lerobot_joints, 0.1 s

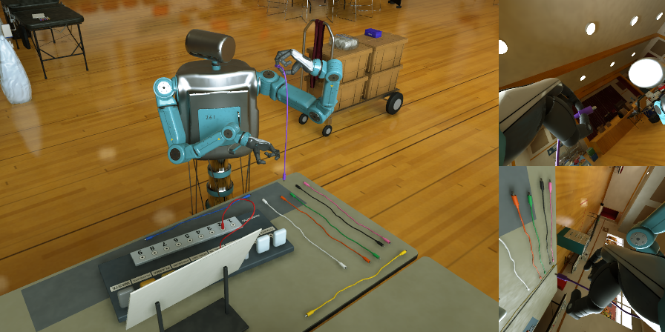R joints 32 -4 -57 109 14 -57 -63, 415 185 276, 85 31 -44, -34 94 0, 29, tips 16 16 107, 16 78 108, 7 44 74. L joints 74 40 -11 88 145 -78 -30, 372 200 679, -16 -88 -44, 7 43 -90, 2, tips 18 -34 106, 19 -56 107, 6 -45 63. Torso joints 389. Base. Camera 1952 -176 1244, -84 14 -53, 17 99 0
{"right_j1.pos": 32.2, "right_j2.pos": -4.3, "right_j3.pos": -57.0, "right_j4.pos": 109.2, "right_j5.pos": 14.5, "right_j6.pos": -57.0, "right_j7.pos": -63.4, "right_grip.pos": 31, "right_thumb_x.pos": 15.8, "right_thumb_y.pos": 16.2, "right_thumb_z.pos": 107.2, "right_index_x.pos": 16.3, "right_index_y.pos": 77.6, "right_index_z.pos": 107.8, "right_middle_x.pos": 6.6, "right_middle_y.pos": 43.7, "right_middle_z.pos": 73.9, "left_j1.pos": 74.1, "left_j2.pos": 40.4, "left_j3.pos": -11.1, "left_j4.pos": 88.4, "left_j5.pos": 145.4, "left_j6.pos": -77.9, "left_j7.pos": -29.7, "left_grip.pos": 2, "left_thumb_x.pos": 17.9, "left_thumb_y.pos": -34.0, "left_thumb_z.pos": 106.5, "left_index_x.pos": 18.6, "left_index_y.pos": -56.4, "left_index_z.pos": 107.5, "left_middle_x.pos": 6.5, "left_middle_y.pos": -45.5, "left_middle_z.pos": 62.5, "t1.pos": 389.1, "forward.pos": 0.0, "left.pos": 0.0, "turn_left.pos": 0.0}

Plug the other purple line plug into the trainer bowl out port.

{"right_j1.pos": 35.7, "right_j2.pos": -4.4, "right_j3.pos": -60.9, "right_j4.pos": 102.4, "right_j5.pos": 13.9, "right_j6.pos": -50.9, "right_j7.pos": -59.2, "right_grip.pos": 31, "right_thumb_x.pos": 16.0, "right_thumb_y.pos": 16.4, "right_thumb_z.pos": 107.3, "right_index_x.pos": 16.5, "right_index_y.pos": 77.9, "right_index_z.pos": 107.7, "right_middle_x.pos": 6.6, "right_middle_y.pos": 43.7, "right_middle_z.pos": 74.0, "left_j1.pos": 74.0, "left_j2.pos": 40.4, "left_j3.pos": -11.0, "left_j4.pos": 88.5, "left_j5.pos": 145.4, "left_j6.pos": -77.8, "left_j7.pos": -29.7, "left_grip.pos": 0, "left_thumb_x.pos": 18.4, "left_thumb_y.pos": -39.9, "left_thumb_z.pos": 104.1, "left_index_x.pos": 19.6, "left_index_y.pos": -50.4, "left_index_z.pos": 104.4, "left_middle_x.pos": 6.5, "left_middle_y.pos": -45.6, "left_middle_z.pos": 62.6, "t1.pos": 389.6, "forward.pos": 0.0, "left.pos": 0.0, "turn_left.pos": 0.0}
